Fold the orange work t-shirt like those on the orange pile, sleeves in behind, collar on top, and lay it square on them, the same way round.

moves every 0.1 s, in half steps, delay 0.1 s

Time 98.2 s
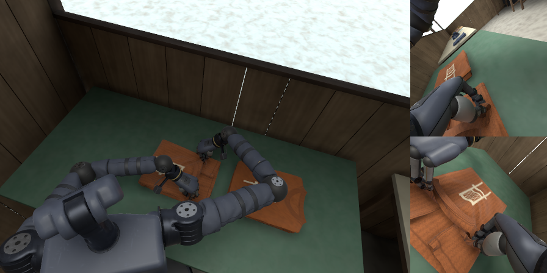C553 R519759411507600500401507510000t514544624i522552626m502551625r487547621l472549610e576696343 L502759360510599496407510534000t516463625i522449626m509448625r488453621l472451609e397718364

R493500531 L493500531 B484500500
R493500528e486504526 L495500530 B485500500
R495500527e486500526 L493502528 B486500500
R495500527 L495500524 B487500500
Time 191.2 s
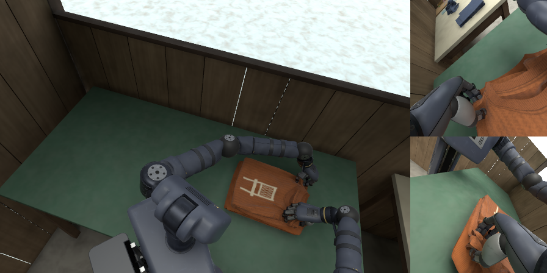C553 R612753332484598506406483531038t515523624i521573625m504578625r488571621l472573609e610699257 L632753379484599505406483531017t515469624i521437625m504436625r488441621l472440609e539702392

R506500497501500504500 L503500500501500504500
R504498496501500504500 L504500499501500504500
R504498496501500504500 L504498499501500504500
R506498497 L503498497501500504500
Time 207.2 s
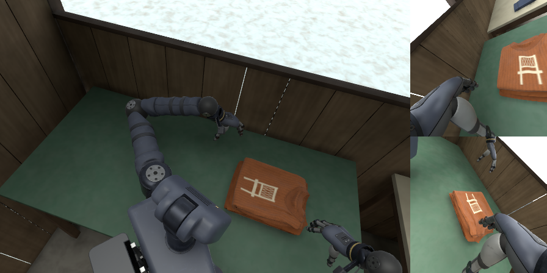C553 R611710299500600500472500596096t515488623i521605625m504606626r488606622l472604602e597676204 L539709411500600500405500468096t515512623i521394624m504394625r487393622l472396602e444688422

R485492484500522500500 L444496510500486500500
R485492484500522500500 L447498511499486501500
R488494487500520500500 L450500511499488501500
R491494487500518500500 L451500512500488500500
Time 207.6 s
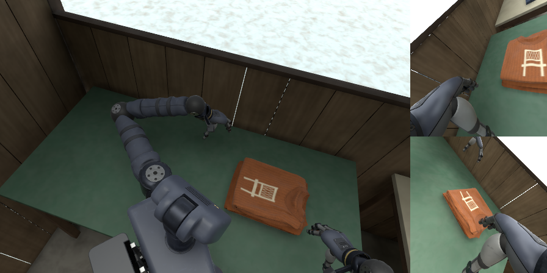C553 R608708296500600500488500599096t515488623i521605625m504606626r488606622l472604602e593676198 L527709413500600499409500458096t515512623i521394624m504394625r487393622l472396602e431687416

R489494485499518501500 L454498509501488501500
R488496487500518500500 L456498508501490501500
R492496488500516500500 L460498507500492500500
R493496490500514500500 L464500508500492500500
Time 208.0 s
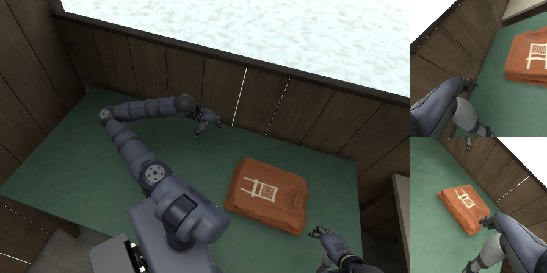C553 R605707293500600500502500600096t515488623i521605625m504606626r488606622l472604602e590677194 L517709415500600500413500451096t515512623i521394624m504394625r487393622l472396602e421687410

R493496490500512500500 L469500507500492500500e474508478
R495498491500510500500 L473500506499492501500
R495496494500510500500 L474500505499494501500
R495498494500508500500 L480500505500494500500
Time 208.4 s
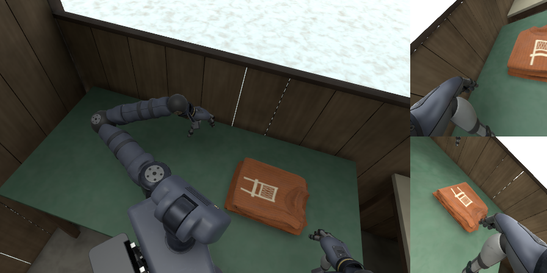C553 R604706291500600500511500599096t515488623i521605625m504606626r488606622l472604602e588678192 L510708417500600499416499446096t515512623i521394624m504394625r487393622l472396602e415688404

L489500502
R500500497500502500500
hold
hold
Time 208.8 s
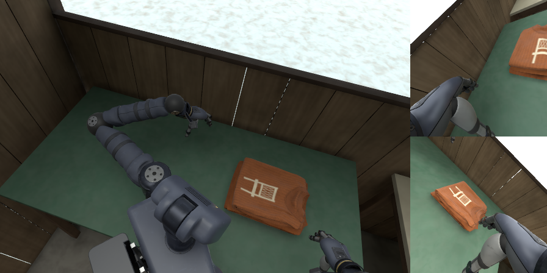C553 R604706290500600501514499599096t515488623i521605625m504606626r488606622l472604602e587678191 L508708417500600500417500444096t515512623i521394624m504394625r487393622l472396602e412688402

hold
hold
hold
hold
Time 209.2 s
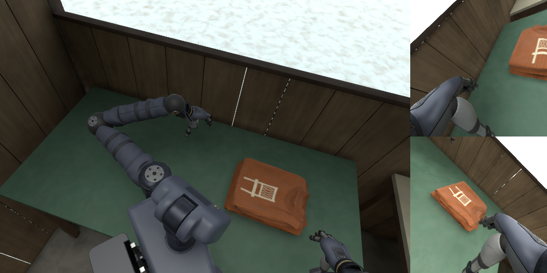C553 R604706290500600500514500599096t515488623i521605625m504606626r488606622l472604602e587678191 L508708417500600500417500444096t515512623i521394624m504394625r487393622l472396602e412688402

hold
hold
hold
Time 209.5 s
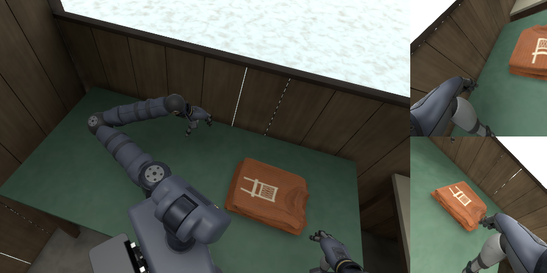C553 R604706290500600500514500599096t515488623i521605625m504606626r488606622l472604602e587678191 L508708417500600500417500444096t515512623i521394624m504394625r487393622l472396602e412688402

hold
hold
hold
hold
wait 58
done
